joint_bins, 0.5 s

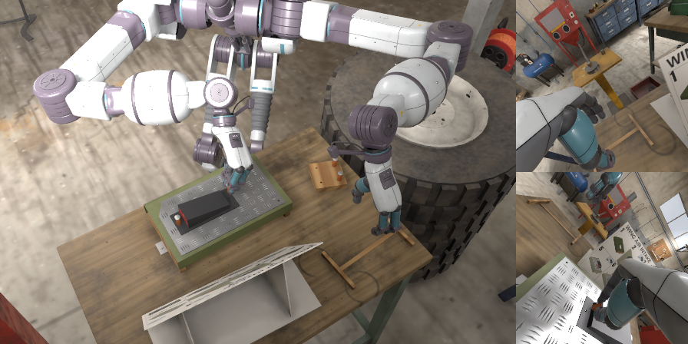R joints 121 20 -83 121 46 -89 53, 640 137 135, 28 -20 -94, 77 64 9, 1, tips 22 42 153, 24 70 155, 9 56 79. L joints 151 73 -106 104 74 -90 72, 707 506 205, -13 -12 -98, -72 -67 17, 68, tips 22 -13 153, 33 -102 155, 9 -102 154. Torso joints 349. Base. Camera 1430 373 1255, -60 -12 -79, -19 98 0

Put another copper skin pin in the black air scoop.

128 126 126 126 128 125 128 0 128 128 128 128 128 128 128 128 128 128 128 128 128 128 128 128 147 128 128 128 128 128 128 128 128 128 128 128 128 128
